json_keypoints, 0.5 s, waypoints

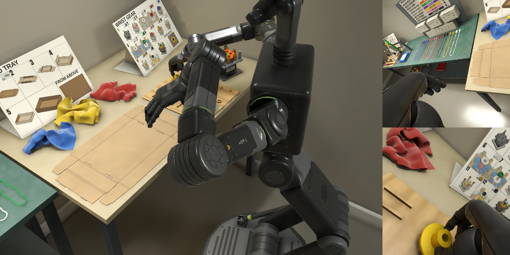R 498 -465 56, 0 0 -100, 95 -31 0, 12, tips 15 26 124, 15 64 125, 6 43 67, -10 40 60, -21 39 54. L 278 239 387, 0 1 -100, -94 -34 0, 96, tips 15 12 123, 21 -106 124, 4 -106 125, -13 -107 122, -28 -104 102. Base. Camera -34 1056 1069, 23 -74 -64, -96 -27 -3
{"right": {"points": [498.5, -465.3, 176.0, 482.9, -460.3, 56.0, 513.7, -470.2, 55.9], "thumb": [15.3, 26.1, 124.0], "index": [15.0, 63.8, 125.3], "middle": [6.2, 43.3, 67.4], "ring": [-9.5, 39.9, 59.6], "little": [-20.9, 39.0, 54.1]}, "left": {"points": [277.7, 238.6, 506.7, 223.1, 219.4, 386.6, 332.1, 259.1, 386.7], "thumb": [15.0, 12.0, 123.1], "index": [21.1, -105.6, 124.2], "middle": [4.0, -106.2, 125.3], "ring": [-12.5, -106.9, 121.5], "little": [-28.1, -104.4, 102.2]}, "base": [0.0, 0.0, 0.000]}

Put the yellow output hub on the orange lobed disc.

{"right": {"points": [483.7, -478.6, 237.2, 474.2, -474.8, 117.2, 492.8, -482.1, 117.2], "thumb": [17.1, 45.8, 118.1], "index": [18.3, 43.4, 118.1], "middle": [6.3, 43.9, 63.2], "ring": [-10.0, 41.3, 56.7], "little": [-21.0, 40.2, 51.4]}, "left": {"points": [277.8, 238.6, 506.6, 223.2, 219.4, 386.6, 332.2, 259.1, 386.7]}}
